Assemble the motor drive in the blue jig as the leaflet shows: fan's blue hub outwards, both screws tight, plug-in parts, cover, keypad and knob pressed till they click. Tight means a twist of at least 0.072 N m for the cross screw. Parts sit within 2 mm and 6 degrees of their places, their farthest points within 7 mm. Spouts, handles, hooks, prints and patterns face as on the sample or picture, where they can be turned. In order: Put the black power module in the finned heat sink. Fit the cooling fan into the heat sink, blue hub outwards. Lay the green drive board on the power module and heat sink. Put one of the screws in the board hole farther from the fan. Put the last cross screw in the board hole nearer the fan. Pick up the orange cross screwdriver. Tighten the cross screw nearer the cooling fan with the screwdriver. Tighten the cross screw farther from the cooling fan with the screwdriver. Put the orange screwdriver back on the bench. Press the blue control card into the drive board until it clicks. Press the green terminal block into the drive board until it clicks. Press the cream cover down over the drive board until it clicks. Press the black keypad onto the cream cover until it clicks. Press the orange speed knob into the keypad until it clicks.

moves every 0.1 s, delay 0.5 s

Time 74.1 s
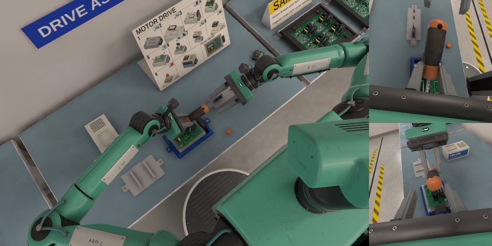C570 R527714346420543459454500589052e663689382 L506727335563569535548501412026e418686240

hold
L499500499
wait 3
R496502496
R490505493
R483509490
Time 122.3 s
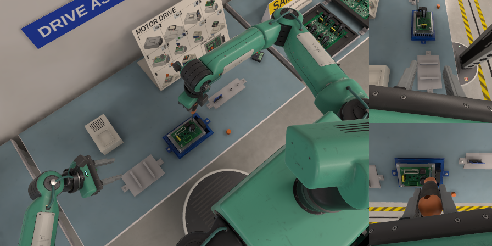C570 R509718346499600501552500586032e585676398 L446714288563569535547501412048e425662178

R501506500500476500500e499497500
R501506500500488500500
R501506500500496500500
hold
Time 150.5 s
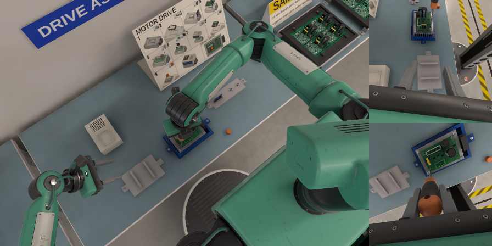C570 R499719319498600500593502537032e561679387 L446714288563569535547501412048e425662178

R501496500501453501500
R501498499501446501500
R501499499501444501500
R501499499501444500500
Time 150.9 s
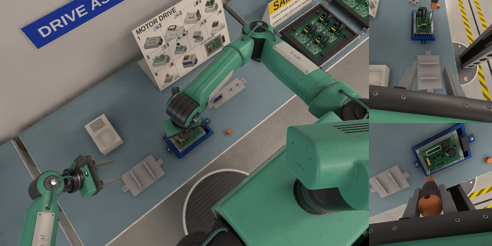C570 R499719319498600500589501546032e561678388 L446714288563569535547501412048e425662178

R501499499501445500500
R501499498500445500500
R502499499500444500500
R502499499501444501500
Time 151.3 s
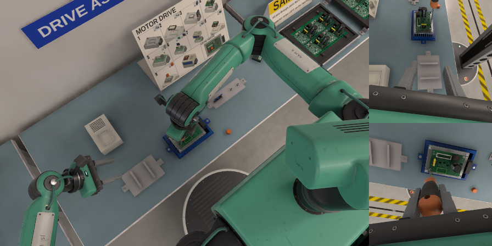C570 R499718319498600500523500597032e561674388 L446714288563569535547501412048e425662178

R502499499501444501500
R502499499501444500500
R502499499501444500500
R502499499500445500500
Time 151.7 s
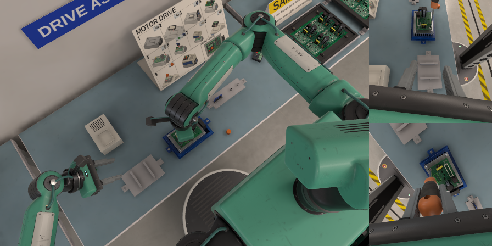C570 R498718319499600500452500588032e560670389 L446714288563569535547501412048e425662178

R502499499500445500500
R503499500501444501500
R503499500501444501500
R503499500501444500500
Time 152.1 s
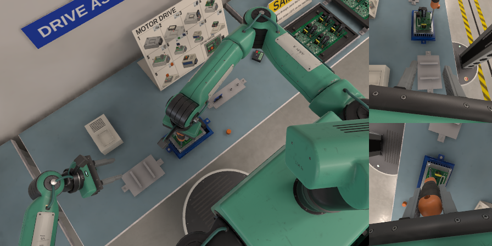C570 R499718318498600500403498524032e560666389 L446714288563569535547501412048e425662178

R502499500501444500500
R502499500501444500500
R502499501501445500500
R502499501501445500500
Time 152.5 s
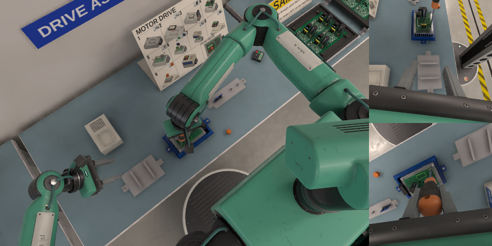C570 R499718318498600500417498444032e560664390 L446714288563569535547501412048e425662178

R502500501501447500500
R502503500500459501500
R501505500500477501500
R501504500500509500500
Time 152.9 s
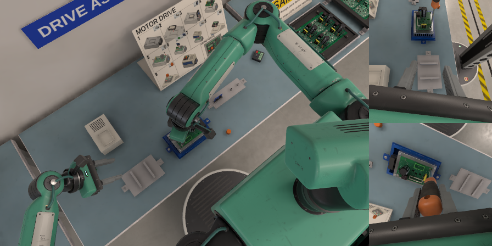C570 R499718318498600500486500401032e560661390 L446714288563569535547501412048e425662178

R501504499499539500500
R501504499499552500500
R501504499499555500500
R501504499499555500500
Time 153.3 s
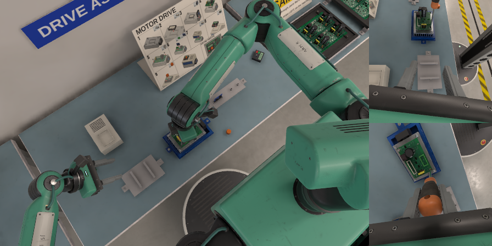C570 R499719319498600500544501410032e560660390 L446714288563569535547501412048e425662178

R501504499499555500500
R500504499499556500500
R500504500499556500500
R500504500499555500500
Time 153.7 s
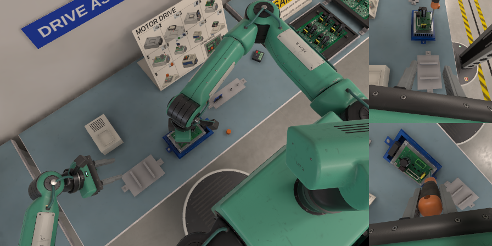C570 R499719318498600500479500402032e560662390 L446714288563569535547501412048e425662178

R501504500499555500500
R501504500499556501500
R501504501499556501500
R501504501499555500500
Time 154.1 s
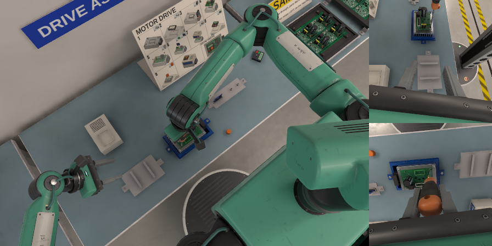C570 R499719318498600500415499448032e559665389 L446714288563569535547501412048e425662178

R500504501499555500500
R501504501499556500500
R501504501499556500500
R501504501499555500500
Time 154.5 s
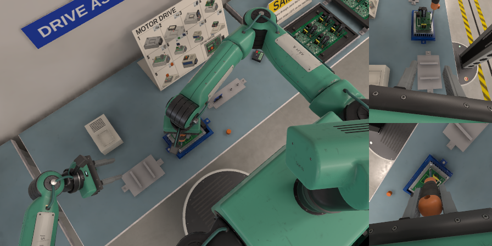C570 R499719318498600500403498526032e560668389 L446714288563569535547501412048e425662178

R502504501500555500500
R502504500500555501500
R502504501500555500500
R502504501499556500500
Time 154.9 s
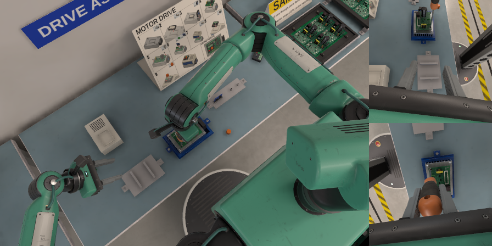C570 R498719319499600500452500588032e560672389 L446714288563569535547501412048e425662178

R502504501499556500500
R502504500499555500500e501496502
R503504500500551500500e501492503
R502504500500533500500e502499502
